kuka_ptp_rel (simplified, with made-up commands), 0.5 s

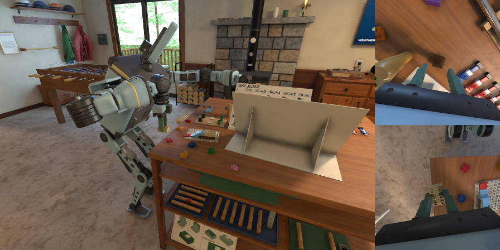R joints 137 65 -86 127 -75 99 -127, 401 -284 149, 1 1 -100, -19 98 1, 30. L joints 125 35 -93 51 92 -91 -42, 670 359 61, -1 1 -100, 85 52 -1, 50. Torso joints 320. Base. Camera 829 -972 540, -36 83 -43, 92 40 0

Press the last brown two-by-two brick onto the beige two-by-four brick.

R: GRIP(0.3)
L: PTP_REL {A1 -1.47, A2 -0.27, A3 0.15, A4 -0.48, A5 -0.50, A6 1.27, A7 -0.20}
